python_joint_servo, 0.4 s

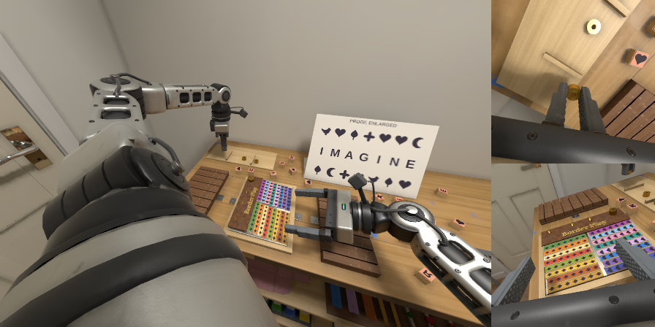R joints 64 1 -82 71 -51 56 -77, 334 219 85, -50 79 -34, 84 54 0, 110. L joints 26 95 -36 79 96 -81 -43, 330 609 71, 0 1 -100, -49 -87 -1, 17. Torso joints 409. Base. Head 57 38. Camera 87 72 435, 43 66 -62, 84 -54 0
right.servo_j([1.115, 0.016, -1.425, 1.244, -0.886, 0.971, -1.351])
right.gripper.move(0.110)
left.servo_j([0.454, 1.660, -0.634, 1.385, 1.678, -1.410, -0.753])
left.gripper.move(0.017)
torso.move(0.409)
base.move(0.000, 0.000, 0.000)
head.move(0.995, 0.663)

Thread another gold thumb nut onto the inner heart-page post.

right.servo_j([1.115, 0.016, -1.425, 1.246, -0.887, 0.970, -1.350])
left.servo_j([0.445, 1.809, -0.713, 1.707, 1.756, -1.290, -0.232])
left.gripper.move(0.000)
